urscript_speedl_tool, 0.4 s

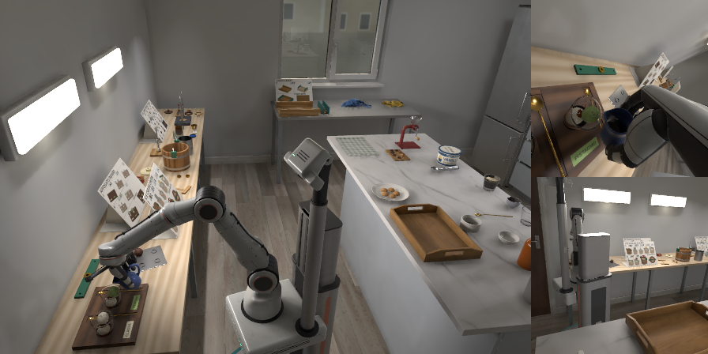R -569 1114 1159, 24 96 16, -58 1 81, 63, tips 21 25 177, 30 109 178, 6 110 178, -18 103 173, -39 117 155. Base. Camera 1242, 1 47 88, 100 -1 0

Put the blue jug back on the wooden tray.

speedl(in_tool([-0.042, -0.001, 0.003, 0.01, 0.67, 0.00]), a=5)
rq_move(166)
set_thumb([0.000, 0.000, 0.000])
set_index([0.000, 0.000, 0.000])
set_middle([0.000, 0.000, 0.000])
set_ring([0.000, 0.000, 0.000])
set_little([0.000, 0.000, 0.000])
set_base([0.000, 0.000, 0.000])
